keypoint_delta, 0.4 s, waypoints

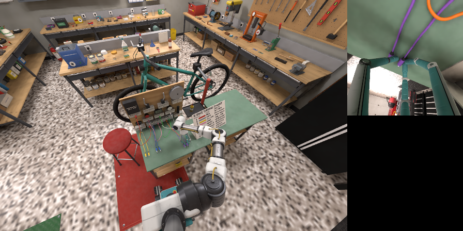R 138 1150 488, 28 88 -37, 89 -9 46, 13, tips 0 -27 200, 5 2 200, -5 2 200. Base. Camera 1165, -1 80 59, 100 1 0

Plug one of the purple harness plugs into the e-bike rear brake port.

R501506500513500506491502494t500508500i498499499m504499499 B500500500
